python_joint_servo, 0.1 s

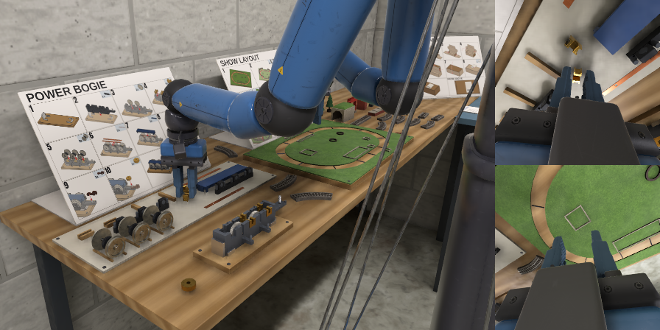R joints 39 -9 120 0 -112 1, 305 -400 117, 0 0 -100, -64 -77 0, 40. L joints -29 20 69 0 -89 -47, 499 -14 29, 0 0 -100, -97 -25 0, 20. Torso joints 818. Base. Camera 33 772 460, 34 -86 -37, -93 -37 0
right.servo_j([0.687, -0.150, 2.098, 0.000, -1.948, 0.010])
right.gripper.move(0.040)
left.servo_j([-0.501, 0.354, 1.200, 0.001, -1.550, -0.818])
left.gripper.move(0.020)
torso.move(0.818)
base.move(0.000, 0.000, 0.000)

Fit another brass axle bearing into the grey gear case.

left.gripper.move(0.007)
